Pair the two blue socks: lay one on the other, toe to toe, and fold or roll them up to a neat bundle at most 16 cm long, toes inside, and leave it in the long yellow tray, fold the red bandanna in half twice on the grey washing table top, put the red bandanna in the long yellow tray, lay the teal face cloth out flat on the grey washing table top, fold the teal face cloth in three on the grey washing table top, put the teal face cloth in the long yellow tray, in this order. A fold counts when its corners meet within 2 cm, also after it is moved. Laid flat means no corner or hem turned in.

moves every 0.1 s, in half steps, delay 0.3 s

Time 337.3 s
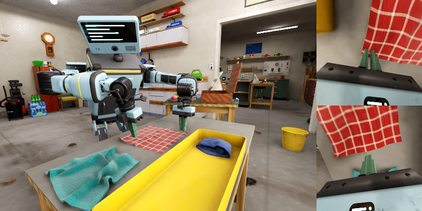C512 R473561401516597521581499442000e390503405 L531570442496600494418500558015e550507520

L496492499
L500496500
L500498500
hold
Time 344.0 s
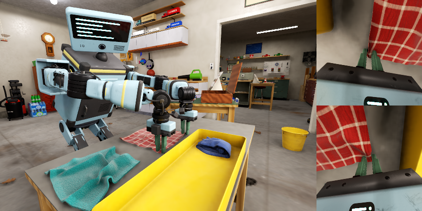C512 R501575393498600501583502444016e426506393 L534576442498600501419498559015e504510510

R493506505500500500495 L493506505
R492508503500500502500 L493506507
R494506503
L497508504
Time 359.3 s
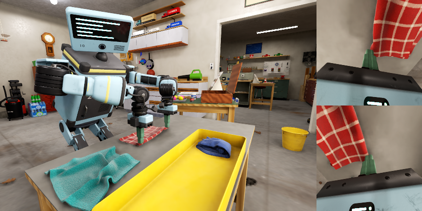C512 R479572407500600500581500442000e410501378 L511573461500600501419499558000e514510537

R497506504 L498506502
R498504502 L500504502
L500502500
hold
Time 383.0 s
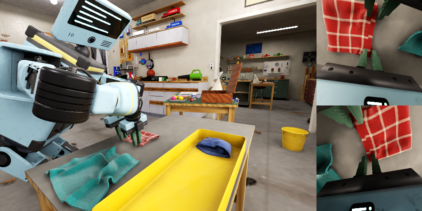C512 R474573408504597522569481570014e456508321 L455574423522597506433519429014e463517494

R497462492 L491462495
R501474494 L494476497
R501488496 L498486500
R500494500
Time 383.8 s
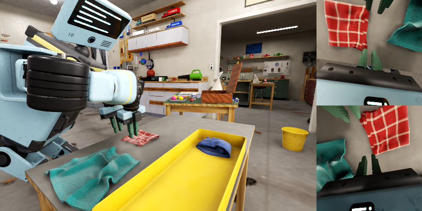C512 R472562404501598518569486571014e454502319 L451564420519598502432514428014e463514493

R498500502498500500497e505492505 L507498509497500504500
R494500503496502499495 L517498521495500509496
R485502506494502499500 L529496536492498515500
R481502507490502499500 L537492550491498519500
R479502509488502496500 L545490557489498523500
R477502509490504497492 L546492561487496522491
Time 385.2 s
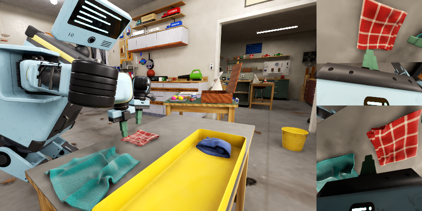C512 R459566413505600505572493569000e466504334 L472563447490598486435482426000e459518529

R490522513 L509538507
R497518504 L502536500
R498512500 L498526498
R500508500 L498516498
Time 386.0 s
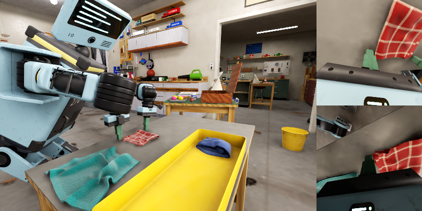C512 R451574423505600505572493570000e472511347 L479575455490598486435482426000e455523534

hold
R500502500498500502500 L498500498
R500504498497500504500 L496500497
R502506498495500507500 L493500495
R502506498493500507500 L491502495
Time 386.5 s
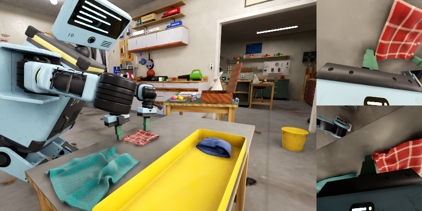C512 R451574423505600505572493570000e472511347 L479576455490598486435482426000e455523534

R500504500493500507500 L493502495
R500504500495500505500 L496500497
hold
hold
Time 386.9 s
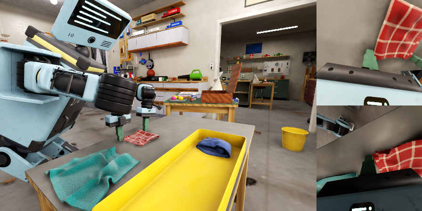C512 R452575422501600501572499570000e472511348 L478576454490598486435483426000e455524533

L500500500
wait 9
R502504500
R504504503
R503502505
R503502506
R503502506
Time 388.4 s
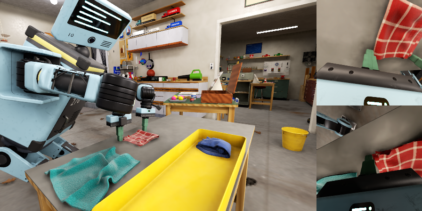C512 R452575422499600499572502570000e473511349 L478576454490598486435482426000e455524533

R503502506
R503502506
R501502506
R501502506
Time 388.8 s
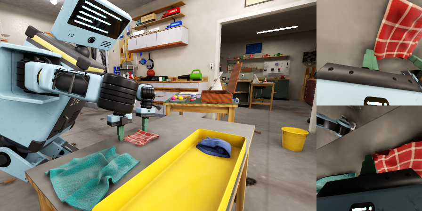C512 R452575423499600499572502570000e473511350 L478576454490598486435482426000e455524533

R501502504
R502502502
hold
hold
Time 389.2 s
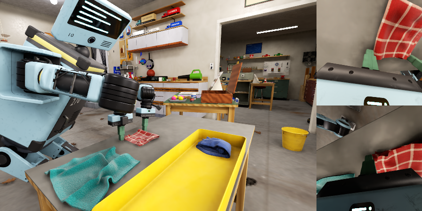C512 R453575425499600499572502570000e473511352 L478576454490598486435482426000e455524533

hold
L501496504500508498500
L505490509503518496500
L507482511503534492500
L507478511501550490500
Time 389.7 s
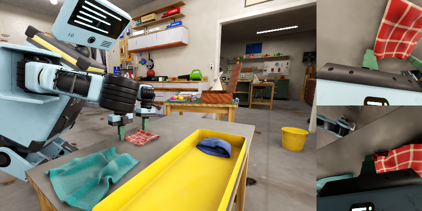C512 R453575425499600499572502570000e473511352 L478576454490598486435482426000e455524533

L503482510501562490500e508472501
L501486506501570490500
L500488502501574490500
R500504500 L498490502501574490500
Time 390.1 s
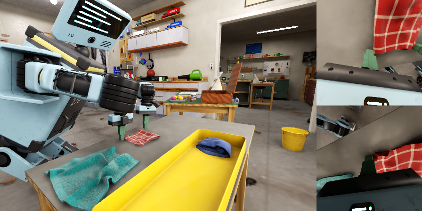C512 R453575425499600499572502570000e473511352 L479572456492599490415488449000e456521534

L498492500501574490500
R500502500 L496494497503574490500
L493500493505572493500e510480485
L491504493505566495500
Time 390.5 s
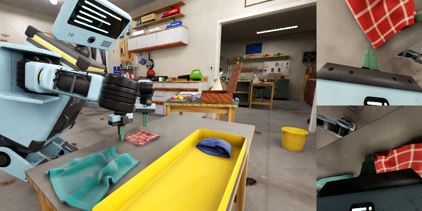C512 R453575425499600499572502570000e473511352 L478569457495600495400495501000e458516533

L495502493503550496500
L497502495503530496500
L498502498500516498500
hold
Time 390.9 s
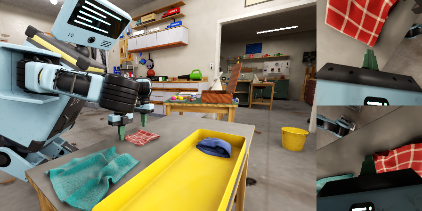C512 R453575425499600499572502570000e473511352 L477569456499600499413499550000e459513531

L500500500500502500500
L500500500
hold
hold
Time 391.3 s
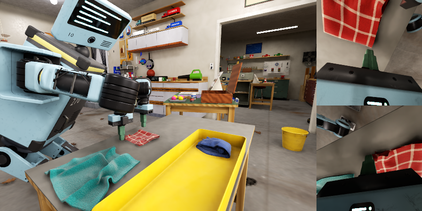C512 R453575425499600499572502570000e473511352 L477570455500600500419500559000e460512530

L498504500
L498510498
L498518498
L496522497
L496522497
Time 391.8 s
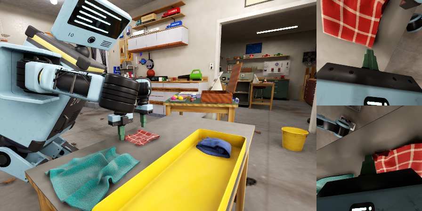C512 R453575425499600499572502570000e473511352 L476570455500600500419500559000e460512530

L498520498
L500514500
L500510500
hold
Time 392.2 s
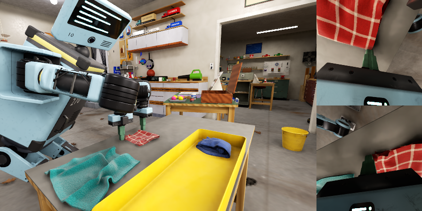C512 R453575425499600499572502570000e473511352 L476575455500600500419500559000e459515530

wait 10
L500502500
L498502498
L497502495
L497502495
L497502495
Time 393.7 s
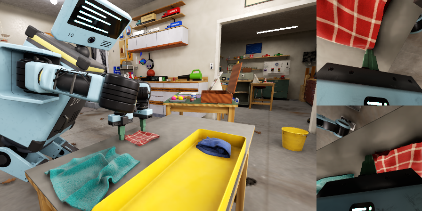C512 R453575425499600499572502570000e473511352 L476576455500600500419500559000e459516530

L497504495
L497502495
L497502495
L497502495
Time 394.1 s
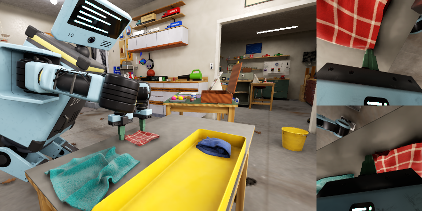C512 R453575425499600499572502570000e473511352 L475576454500600500419500559000e459516529

hold
hold
hold
L500496500500498500500
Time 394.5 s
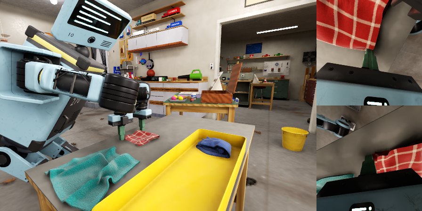C512 R453575425499600499572502570000e473511352 L475576453500600500419500559000e459516528

L500488500500494500500
L502478500500488500500
L504470503500482500500
L505468505500468502500
L507472505497454504500
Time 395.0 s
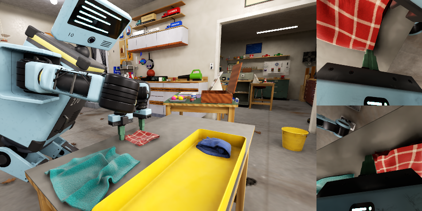C512 R453575425499600499572502570000e473511352 L474575453500600500418500557000e460516528

L509478505497440506500
L509484505497432506500
L510488503497426508500e497502510
L510490501497424508500e497502510
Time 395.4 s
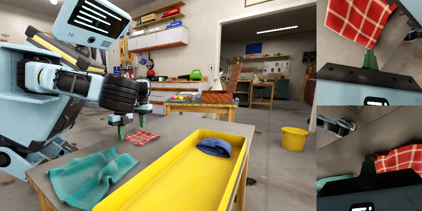C512 R453575425499600499572502570000e473511352 L475569454499600499407499536000e460514529

L508494501497426508500e495508507
L506496499499426510500e495510505
L506498499499428510500
L504500499499434510500
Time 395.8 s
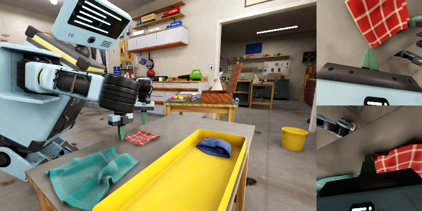C512 R453575425499600499572502570000e473511352 L478566455495600495402495483000e459515531

L504500499499450508500
L504500499499468504500
L502500498500484502500
hold
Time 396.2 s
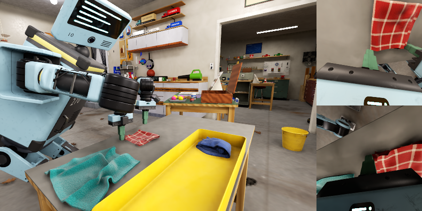C512 R453575425499600499572502570000e473511352 L479565454492599490424488436000e458517532

hold
R502494498
R503486496 L498500500500500498500
R505476491498502502500 L495500495502500498500
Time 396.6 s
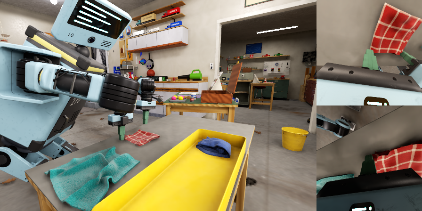C512 R453575425499600499572502570000e473511352 L479565454491599489436486425000e458518532

R509468481498504502500 L491502491505500497500
R517470464500506500500 L484502484506500497500
R524476447500510498500 L479504477507500495510
R530480431502514498500 L474504470507498493506
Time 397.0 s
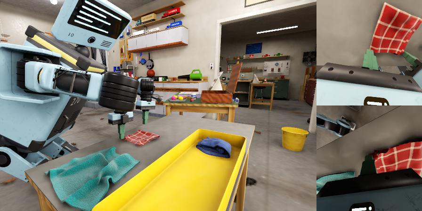C512 R453572424498600498572503569000e473509351 L479565454492599489435487425000e458518532

R533484424502516498500 L470506468509498493504
R531488426502516498500 L472508470509498495500
R530490429500514498500 L475512474507500495500
R525490439500512498500e453484445 L484520484505500497500
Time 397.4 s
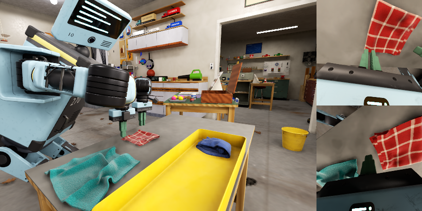C512 R459567413499600499577502564000e468505337 L474566449496600494436493424002e459518527

R522492446500512500500e460484454 L491526491e500508488
R517494454500510500500 L499530496e499508496
R516496460500510500500 L500530500
R512498471 L500524502
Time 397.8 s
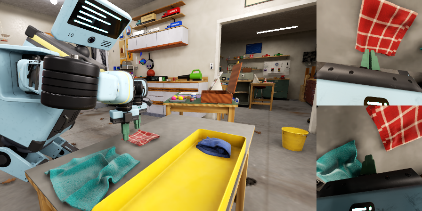C512 R465564398500600500584500555000e457502322 L469569444500600500436500423004e461519520

R507498481498504500500 L500514500
L500508500
hold
hold
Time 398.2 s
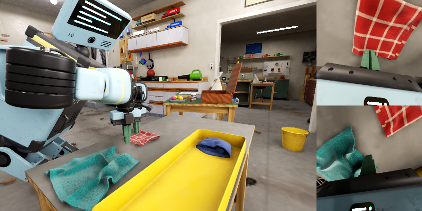C512 R468563389500600500587500549000e450500315 L469575443500600500436500423004e460522519

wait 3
L500502500
L500504500
L498504498500500500512
L495502493
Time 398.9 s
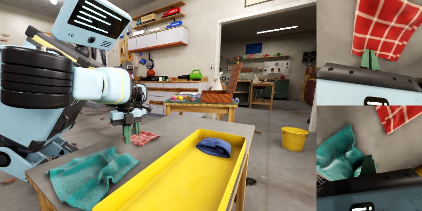C512 R468563388500600499587500548000e449500314 L469576443500600500436500423004e460522519

L491504489500500500524
L490504486
L488504488502500500519
R502500500 L486504486
L488504486500500500517
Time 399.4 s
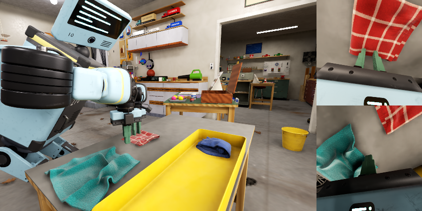C512 R468563388500600499587500548000e449500314 L468576442500600500436500423029e460522518

L488504486
L490504488500500500514
L490504488
L491504491500500500506
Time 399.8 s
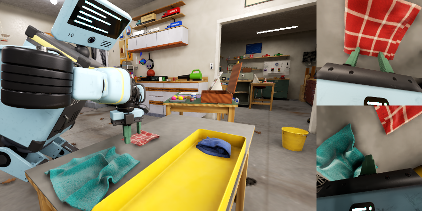C512 R469563388500600499587500548000e449500314 L465576439500600500436500423060e460523515

L493504493
L497504495
hold
hold
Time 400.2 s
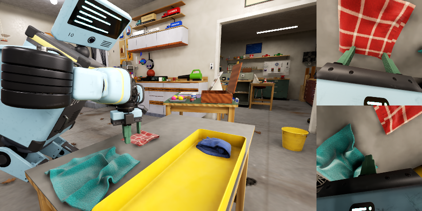C512 R469563388500600499587500549000e449500314 L463576436500600500436500423079e461523513

hold
L498496498
L498486500500500500494
L502474500500508500500
L508464503500520500490
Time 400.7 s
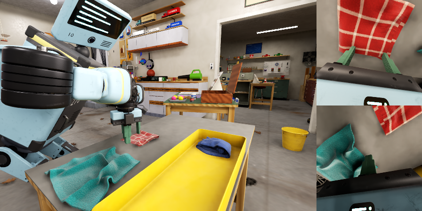C512 R469563388500600499587500549000e449500314 L463576436500600500436500423079e461524513

L517466506500540500487
L527474512500558500481
L535480513500572500500
L539484513500578500484
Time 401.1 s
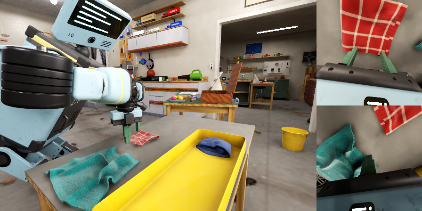C512 R469563388500600499587500548000e449500314 L464571436500600500431500428063e462521513

L541488512500582500500e505472509
L537494509500582500487e505474507
L537502507500582500500e504482503
L538510505500582500491e502490500
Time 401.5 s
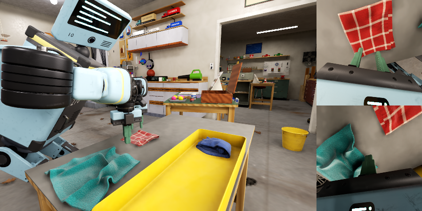C512 R469563388500600499587500548000e449500314 L471566439500600500404500471031e463515515

L536512503500580500500
L532512502500572500500
L524508503500554498500
L514504502500534498500
